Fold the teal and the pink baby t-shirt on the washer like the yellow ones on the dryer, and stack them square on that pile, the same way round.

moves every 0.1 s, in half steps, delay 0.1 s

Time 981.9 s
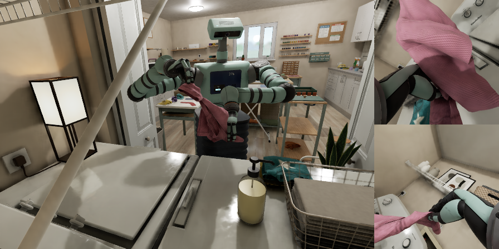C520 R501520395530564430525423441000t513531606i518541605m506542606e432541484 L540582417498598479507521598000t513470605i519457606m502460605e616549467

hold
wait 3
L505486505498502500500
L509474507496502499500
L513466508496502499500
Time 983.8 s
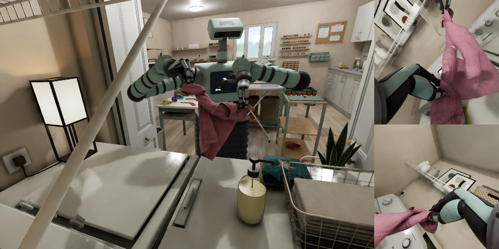C520 R501520395530564430525423441000t513531606i518541605m506542606e432541484 L553548423495593464513536592000t513470605i519457606m502460605e631535467

L528440514492504501500
L528442514492504501500
L528444516494504501500
L526448514494504501500
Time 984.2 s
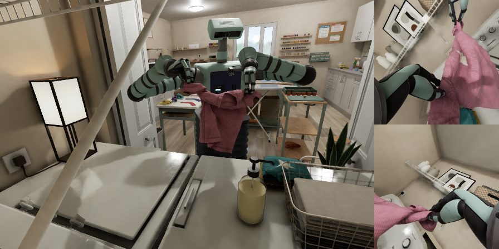C520 R501520395530564430525423441000t513531606i518541605m506542606e432541484 L559535426493591459516541590000t513470605i519457606m502460605e637529468

L524452514494504501500
L522456513
L521460511496502501500
L519466511496502501500
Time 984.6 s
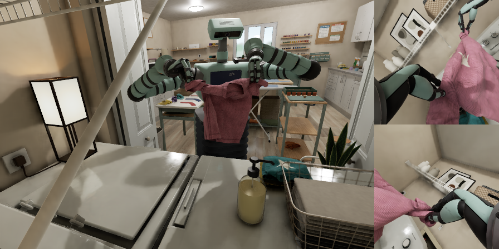C520 R501520395530564430525423441000t513531606i518541605m506542606e432541484 L564525428491589456518545588000t513470605i519457606m502460606e642523470

L517472508496502499500
L511484506
hold
L501496504
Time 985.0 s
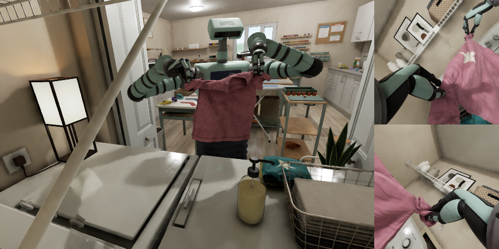C520 R501520395530564430525423441000t513531606i518541605m506542606e432541484 L567519429491588454519547586000t513470605i519457606m502460606e644521471

hold
hold
hold
hold
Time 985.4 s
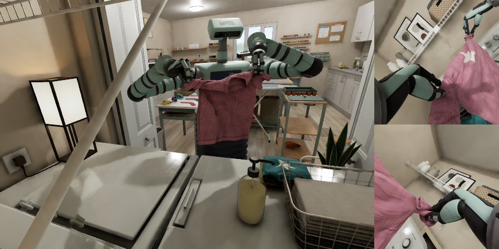C520 R501520395530564430525423441000t513531606i518541605m506542606e432541484 L567519429491588454519547586000t513470605i519456606m502460606e644521471

R506496499496500499500 L506498501500498502500
R511496493492502497500 L508498497500496502500
R514498490490504497500 L509496495498494500500
R516498488488504496500 L511496493498492500500
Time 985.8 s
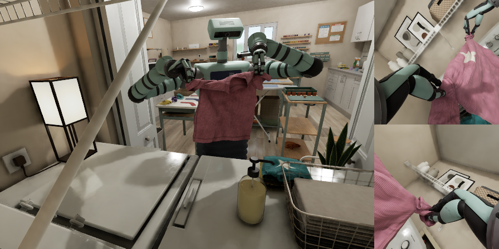C520 R502519394531562428524422443000t513531606i518541605m506542606e434544483 L567519429491588454518547586000t513470605i519457606m502460606e645521472

R518498486486504496500 L511498493498492502500
R520498487485504494500 L511498493498492502500
R520498485483504494500 L513496492498490500500
R520498485483504494500 L515496492498490500500
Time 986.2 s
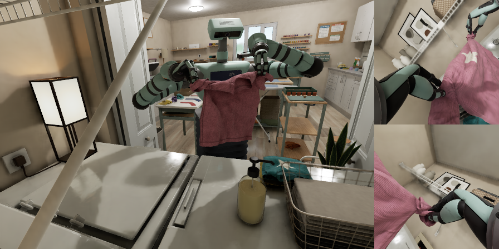C520 R506520390530554421520416450000t513531606i518541605m506542606e439552478 L569520426493587452512548587000t513470605i519457606m502460606e645521472

R520498485485506494500 L513496492498490500500
R520498485484506496500 L513498492498490502500
R518498486484504496500 L511498493498492502500
R518498488486504496500 L511498493500492500500
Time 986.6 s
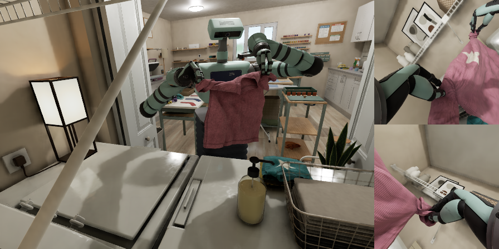C520 R510519386529543414514410460000t513531606i518541605m506542606e448562475 L572519424497587451505550587000t513470605i519457606m502460606e644520472

R516498490490504497500 L509496495500492500500
R511498493492502497500 L506496497498494500500
R506498499 L504496501
hold
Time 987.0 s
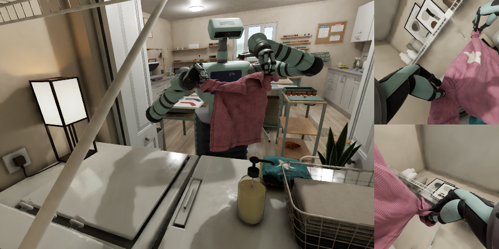C520 R512520383528535411511406467000t513531606i518541605m506542606e455568473 L574519422499587450501550587000t513470605i519457606m502460606e644519471

R502496502
hold
hold
hold
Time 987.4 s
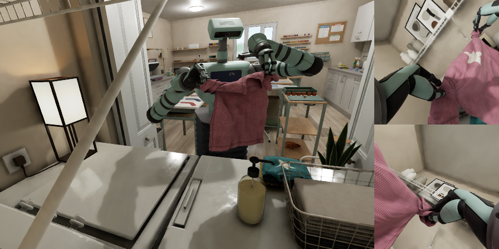C520 R513520382529534411511406467000t513531606i518541605m506542606e456569473 L574519422500586450501550586000t513470605i519457606m502460606e644519471

B500500497
R501496504 B502500489
B504500478
B506500466
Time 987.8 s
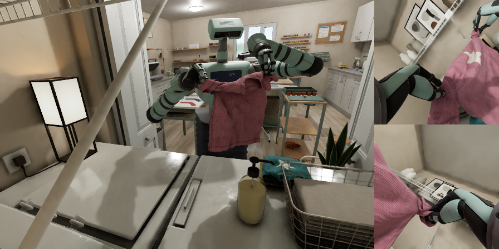C520 R511520383527534410510406467000t513531606i518541605m506542606e455569474 L572519421499586450502550586000t513470605i519457606m502460606e643519470

B508500455
B510500446
B512500438
B513500432
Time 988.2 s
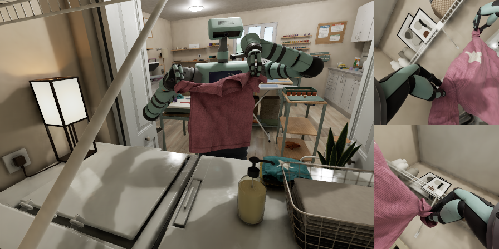C520 R491520386515534407506406466000t513531606i518541605m506542606e447569484 L557519416492587450513550586000t513470605i519457606m502460606e633519455

B513500427
B513500424
B514500423
B514500425
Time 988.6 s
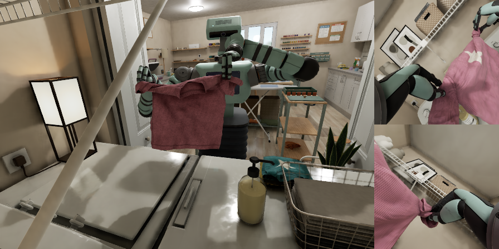C520 R459520398495535406498406466000t513531606i518541605m506542606e438569503 L530519412482587453531550581000t513470605i519457606m502460606e613519434

B513500427
B512500432
B511500439
B509500447
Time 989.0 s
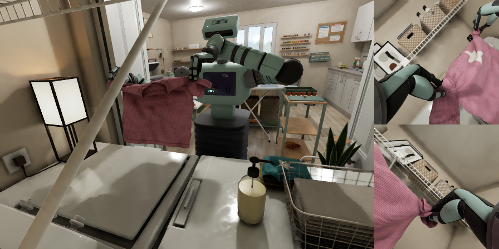C520 R430520416474535410491406467000t513531606i518541605m506542606e432569523 L502519415472587459548550572000t513470605i519457606m502460606e588519418

B508500457
B506500467
B504500478
B502500490
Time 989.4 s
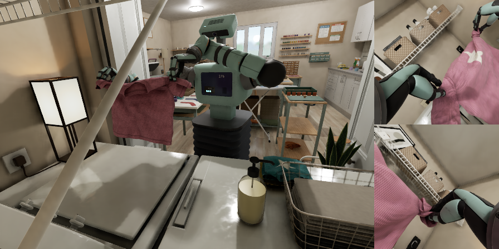C520 R414520431462534414486406468000t513531606i518541605m506542606e431569537 L485519420466587463558550564000t513470605i519457606m502460606e571519410

hold
hold
B500500500
hold
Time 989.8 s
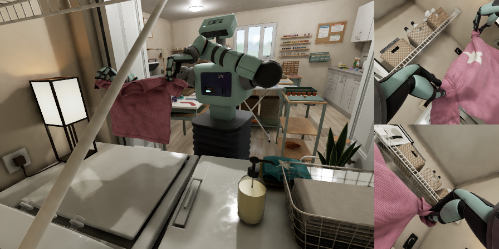C520 R412520433460534415486406469000t513531606i518541605m506542606e431569538 L484519421466586463559550563000t513470605i519457606m502460606e569519410

hold
R499500491 L500498490497498499500
R496504481500498500500 L500500478
R496504476 L499500474497498499500
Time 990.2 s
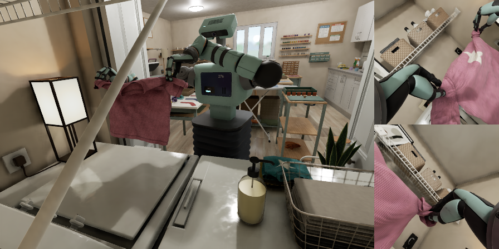C520 R412520432460534415486406469000t513531606i518541605m506542606e432569538 L483519420466586462559551563000t513470605i519457606m502460606e569519410

R496504476500498500500 L498500472496496501500
R495506475 L498500472496496501500
R493506473501498502500 L498500470496496501500
R493508473 L497502468494496499500
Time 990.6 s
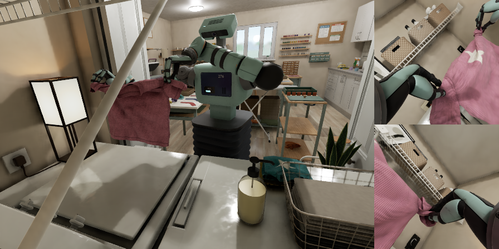C520 R410522427462535414486406468000t513531606i518541605m506542606e432568534 L482520413467585460557552563000t513470605i519456606m502460606e570521409

R493508473502498499500 L497504468493494500500
R494508470502496499500 L497504468493494500500
R493510469 L496502466494496499500
R493510469500498500500 L495502465494496499500
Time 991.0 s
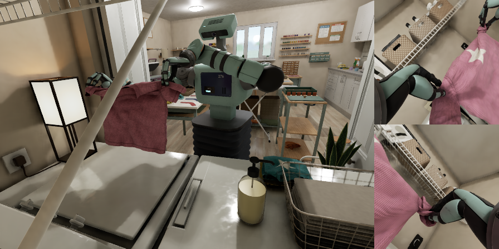C520 R408525420464536414487407467000t513531606i518541605m506542606e432567529 L481521406469584454555555563000t513470605i519456606m502460606e570523409

R493512469500496500500 L495504462493494500500
R493510469501496502500 L495506462493494500500
R491512470 L495508465493494500500
R492514467502498499500 L495508465493494500500
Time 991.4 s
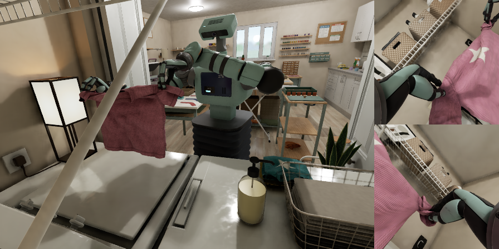C520 R406528412466536413488407466000t513531606i518541605m506542606e433565524 L479523397472582450553557563000t513470605i519456606m502460606e571524409

R492514467502496499500 L495506462493494500500
R493512469501496502500 L495508462493494500500
R493516469501496502500 L494510463490494500500
R493516469502498499500 L494508463491494501500
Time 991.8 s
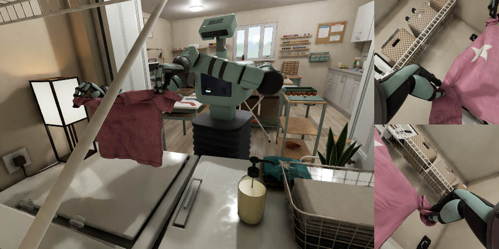C520 R403532405468537413489407465000t513531606i518541605m506542606e435563518 L477525388475579444550560562000t513470605i519456606m502460606e570526409

R491516470502498499500 L494510463493496500500
R493518469503498501500 L495512462491498501500e500500500
R494518467504500499500 L493512459492498503500
R493518466 L492514457493500505500
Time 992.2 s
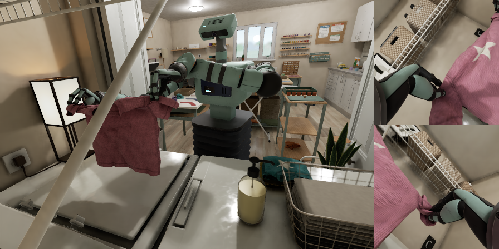C520 R401536397470538412490407463000t513531606i518541605m506542606e437559512 L475528379477575439548564560000t513470605i519456606m502460606e569527409

R492520464503500498500 L492518457492500503500
R494520467503500498500 L493518459492500503500
R493520473504502499500 L492520464492500503500
R494522477504502499500 L494520470492500503500
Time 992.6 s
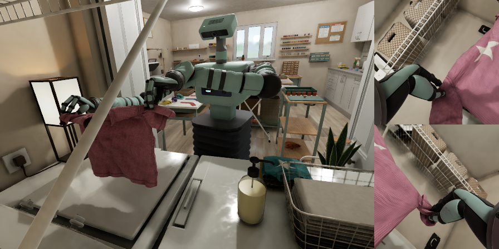C520 R399542389471541413488409461000t513531606i518541605m506542606e441555504 L473532369475572435547568557000t513470605i519456606m502460606e569529409

R497524482504500499500 L495520479493500505500
R500524493504500499500 L499524488495502503500
R503526501 L502526496
R503528505503500498500 L503526505500500500500e498510501
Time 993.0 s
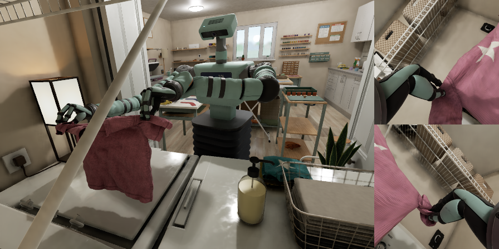C520 R398548384471544415488410458000t513531606i518541605m506542606e444551498 L471538363474568432545571553000t513470605i519456606m502460606e568532410

R503530508503500498500 L504530509e498510501
R504530512504500499500 L505532511502500499500
R506530513504500499500 L505532514504500499500
R507528517504500499500 L506530520504500499500
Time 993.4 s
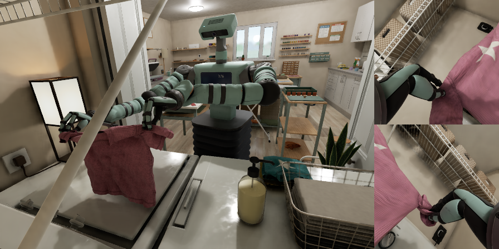C520 R398555385471546416487411456000t513531606i518541605m506542606e445554498 L471545364474568432546571554000t513470605i519456606m502460606e569535410

R509528523506500498500 L509528528503500498500
R509524530508500497500 L513526537505500497500
R510522539506500498500 L515526546506500498500
R514524544506500498500 L515526550504500499500e506522501
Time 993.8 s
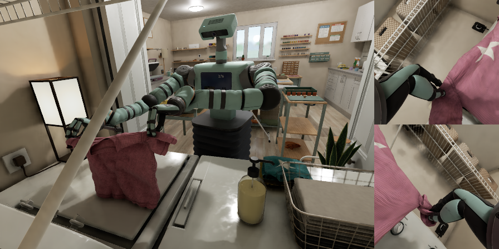C520 R399562389472550418485414452000t513531606i518541605m506542606e443560504 L473552370475571434547568556000t513470605i519456606m502460606e570540410

R513524547508500497500 L516526555503500498500e504522502
R514526544508500497500 L515528553505500497500e503526505
R512526543506500498500 L515530550506500498500e500528507
R512528543506500498500 L516532547504500499500e500526507
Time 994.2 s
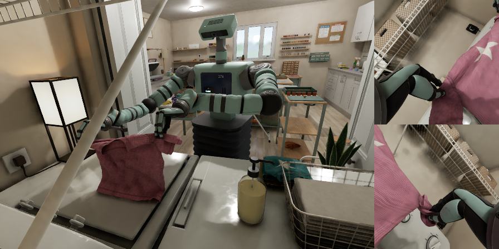C520 R402569399472555421484417447000t513531606i518541605m506542606e439568515 L476559381476574437548566558000t513470605i519456606m502460606e572545410

R511530541506500498500 L515532546503500498500e501530509
R513532540506500498500 L515534546503500498500e500532510
R511532541505500497500 L514534544504498499500
R511532541505500497500 L514534544504498499500
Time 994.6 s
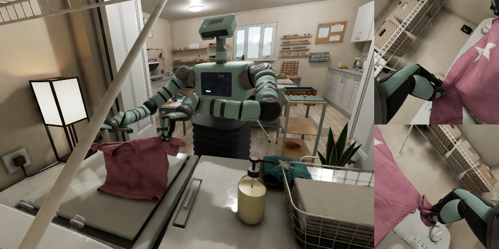C520 R404576407473559424482419444000t513531606i518541605m506542606e439573525 L479567391476576439548564560000t513470605i519456606m502460606e573552412

R511530541506500498500 L515534543505500497500
R510530539506500498500 L514534541
R512530538506500498500 L514532541503500498500
R511530536506500498500 L514532541504500499500e500526514
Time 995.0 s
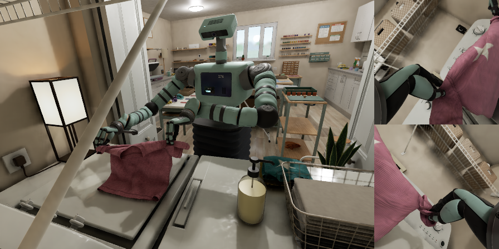C520 R406584416474563427481422440000t513531606i518541605m506542606e439578534 L481575401478578441549561562000t513470605i519456606m502460606e573560415

R509528535 L514532541e500526514
R511526534504498499500 L513532540502500499500e500528517
R511526534 L513532540e500530517
R510524532504500499500 L513530537502500499500e500528517
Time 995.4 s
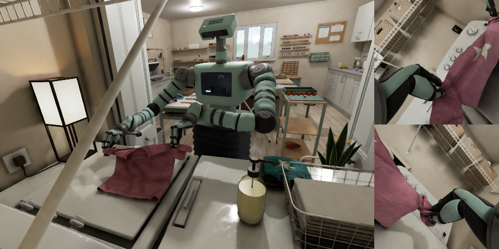C520 R408591424475566429480425437000t513531606i518541605m506542606e440581541 L484583410478579443549559564000t513470605i519456606m502460606e573567419

R510524532 L513530537e501528519
R509522530503500498500 L512528535502500499500e501526519
R509518528503500498500 L511526534e501524519
R509518528504500499500 L511524534503500501500e500524517
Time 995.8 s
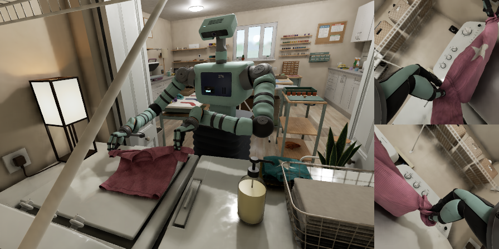C520 R410597431476568430479426435000t513531606i518541605m506542606e441583548 L486590418479580444550558564000t513470605i519456606m502460606e574573423

R509514528 L513522533e501522516
R508512526502500499500 L512520531502500499500e501520516
R510508525502500499500 L510520529
R509508523503500501500 L509518528
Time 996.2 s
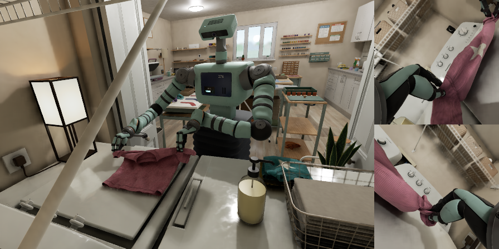C520 R412601437476569432479428434000t513531606i518541605m506542606e443585554 L488596425479581445550557565000t513470605i519456606m502460606e574578427

R509508523 L511518526
R508506522502500499500 L511516526
R508504522 L510514525
R506504520 L508512522
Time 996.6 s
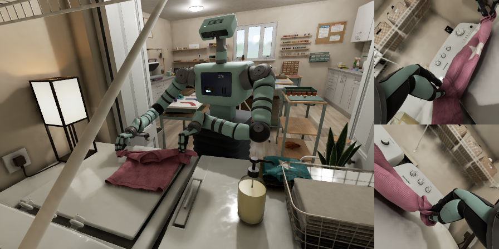C520 R413603442477571433478429433000t513531606i518541605m506542606e444585558 L489600431479581445550557565000t513470605i519456606m502460606e574583431

R506504520503500501500 L508512522
R507502517 L509510520
R509502516 L508510519e500506507
R507500514 L508510519e499504506
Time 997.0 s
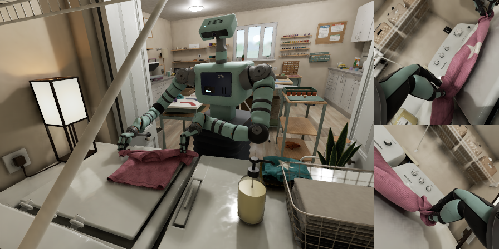C520 R414605446477572434478430432000t513531606i518541605m506542606e445585562 L490603435479581445550557565000t513470605i519456606m502460606e575586435

R505500514 L509506516
L507502510
L502500503
R503496501
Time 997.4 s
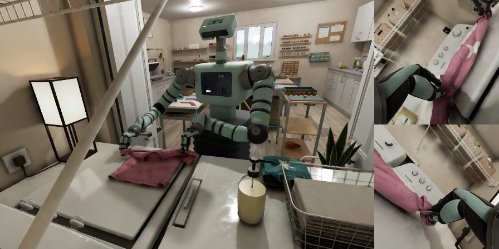C520 R415606449477571434478430432000t513531606i518541605m506542606e446586565 L491605439479581445550557565000t513470605i519456606m502460606e575587436

hold
Rt503529487i497482491 Lt502473488
Rt502518492i498492496m498498497 Lt501483493i497508496m502501498
R501496502t501497498i500513501m499514500 Lt500503499i499489501m501486501
Rt500481499i500523500m499524500 Lt499518500i500479500m500474501
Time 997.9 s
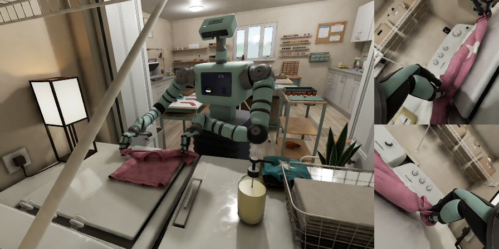C520 R415606449477571434478430432000t512532605i518541605m505542606e446586565 L491606439479581445550557565000t513470605i519456606m502459606e574587436

Rt501477500i500523500m499521500 Lt499522500i500481499m501479499
Rt500482500i500518499m499514499 Li499484498m501485499
Rt500492500i500508500 Lt500507500i499493499
Rt500498500m500503500 Lt500502500
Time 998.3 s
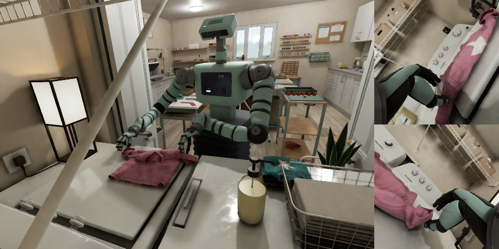C520 R415606449477572434478430432039t513513605i518565605m503565605e445586565 L491606439479581445550557565039t513487605i518435605m503435605e574587436

Lm500499500
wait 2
L504496499
R501496502
L504498502
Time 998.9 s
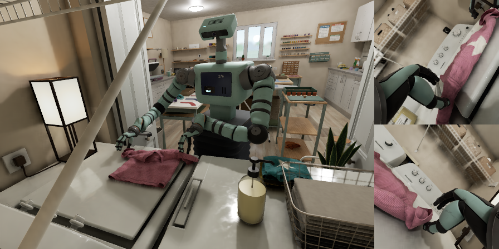C520 R415606449477572434478430432045t513511605i518568606m503568605e445586565 L491605438479581445550557565045t513489605i517432605m503432605e575587436

R501496502 L504498502
R501496502 L504496502
R501496502
R501496502 L504496502
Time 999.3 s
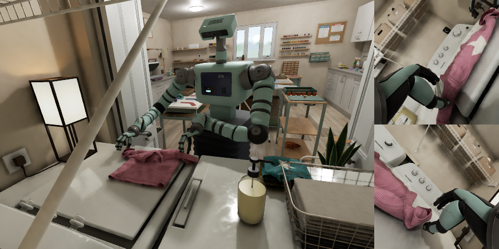C520 R414605449477572434478430432045t513511605i518568606m503568605e445585565 L492605439479581445550557565045t513489605i517432605m503432605e575587436

R499496503
R501494504 L504496502
L504496502
R502496503 L505496504
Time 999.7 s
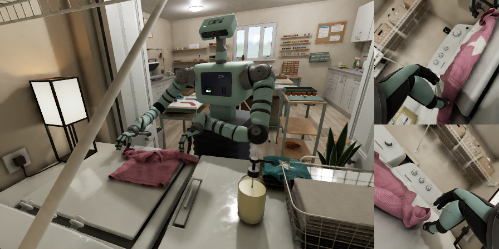C520 R414605450477571434478430432045t513511605i518568606m503568605e445585566 L492605439479581445550557565045t513489605i517432605m503432605e575587436

R502496503502500499500 L505494504
R502492503 L504494502
R502490503503500501500 L504494502504500499500
R505486504506500498500 L505488504509500499500
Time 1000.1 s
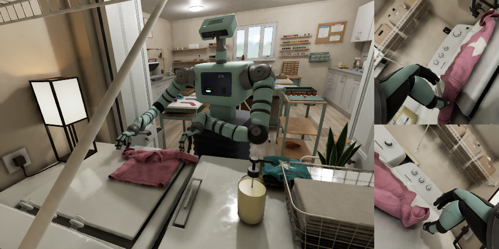C520 R414605450477572435478431431045t513511605i518568606m503568605e444584566 L492605440479581445550557565045t513489605i517432605m503432605e575588437

R505480504508500497500 L503480505510500498500
R503474505509500499500 L503474505510500498500
R505470507509500499500e467460506 L503472505512500499500
R505472504509498499500e465456502 L503472505512500499500
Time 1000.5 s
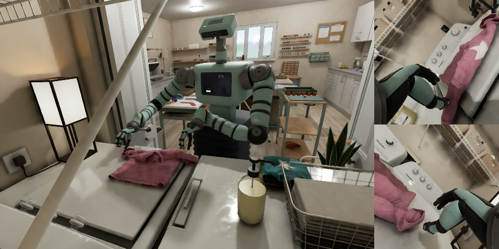C520 R414601451478576439477436427045t513511605i518568606m503568605e440579567 L493601441481586452551550570045t513489605i517432605m503432605e575589438

R503474501510496498500e466454497 L504474502512502496500
R507474495512494496500 L502478499512502496500
R508476494514494495500 L498478497512502496500
R512478492514494495500 L497480495512502496500
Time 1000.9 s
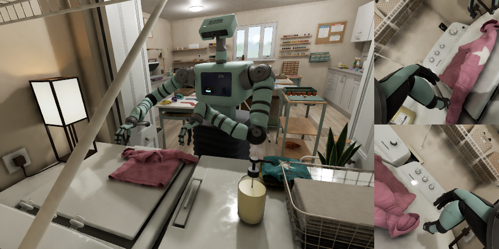C520 R415596451481582445478442421044t513511605i518568606m503568605e433570567 L492596441482590461553542574045t513489605i517432605m503432605e574589439

R515478490514492495500 L494480495512504496500e488492494
R516478489514492495500 L494480495510504498500e487490492
R515480487514494495500 L493480493510502498500e486492497
R516480484512494496500 L490480492510502498500
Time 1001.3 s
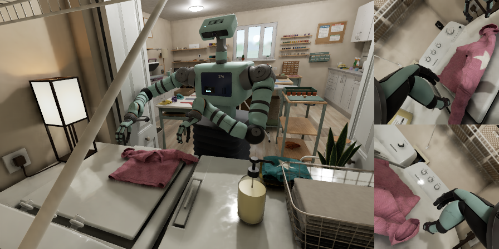C520 R418592449487587453480451415044t513511605i518568606m503568605e427559563 L491592440484594470556534576045t513489605i517432605m503432605e572588439

R516482484512494496500 L487484492510502498500
R516484484511494495500 L486486490509502496500
R500498500500500500500 L503500505496500501500
hold
